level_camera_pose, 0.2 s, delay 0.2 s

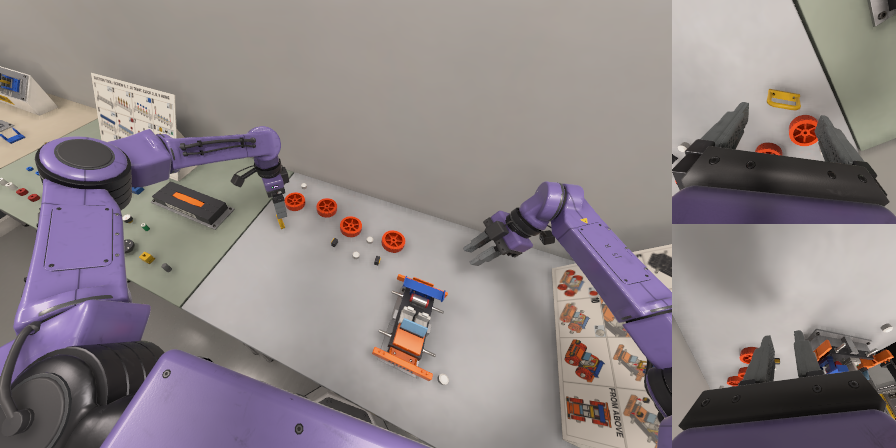R 356 569 345, -42 91 -4, 9 0 -100, 30. L -180 578 537, -1 100 0, -39 0 92, 94. Base. Camera 1522, 0 79 62, 100 0 0
R589642336458591496509500400030 L455645384499600500461500592094 B500500500

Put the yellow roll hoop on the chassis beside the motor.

L455655384500600500461500592073
